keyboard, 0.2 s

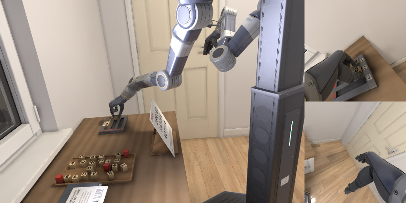R 328 216 1304, 0 100 0, -46 0 89, 96, tips 15 -12 123, 21 106 124, 4 106 125, -13 107 122, -28 104 102. L -268 507 1204, -15 99 0, 99 15 -2, 7, tips 15 -31 124, 16 -61 125, 6 -45 63, -11 -42 56, -22 -41 51. Base. Camera 550, -4 34 94, 99 10 0

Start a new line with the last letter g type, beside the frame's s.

L> a2 f3 l4 x7
